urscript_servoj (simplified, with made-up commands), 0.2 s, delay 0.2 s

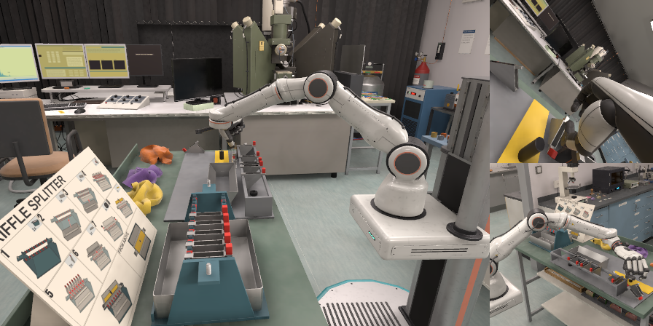R joints 27 48 67 -96 81 71, 616 -541 79, -28 -44 -85, 1 -89 46, 12, tips 24 43 154, 25 91 157, 9 62 105, -14 57 94, -30 55 84. Torso joints 415. Base. Camera 610 928 509, -3 -94 -35, -100 3 1
servoj([0.4702, 0.8430, 1.1769, -1.6735, 1.4119, 1.2307])
rq_move(232)
set_thumb([0.024, 0.043, 0.154])
set_index([0.025, 0.091, 0.157])
set_middle([0.009, 0.062, 0.105])
set_ring([-0.014, 0.057, 0.094])
set_little([-0.030, 0.055, 0.084])
set_torso([0.415])
set_base([0.000, 0.000, 0.0000])

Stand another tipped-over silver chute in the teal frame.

servoj([0.4877, 0.8593, 1.2027, -1.6840, 1.3787, 1.2809])
rq_move(233)
set_index([0.024, 0.090, 0.157])
set_little([-0.030, 0.056, 0.085])
